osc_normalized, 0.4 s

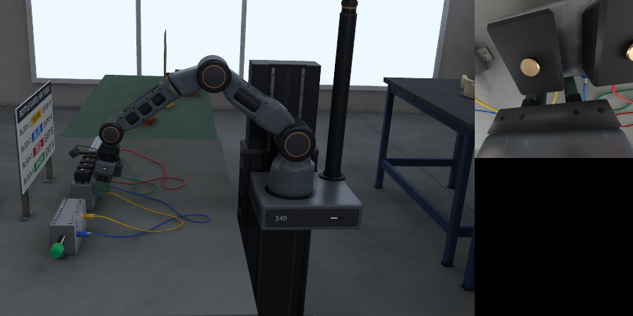R 46 -576 54, 0 -20 -98, -100 2 0, 30. Base. Camera 1654 -367 699, -94 12 -32, 11 99 4

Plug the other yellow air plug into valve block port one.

[0.000, 0.041, 0.078, 0.000, 0.000, 0.000, -0.27, 0.000, 0.000, 0.000]
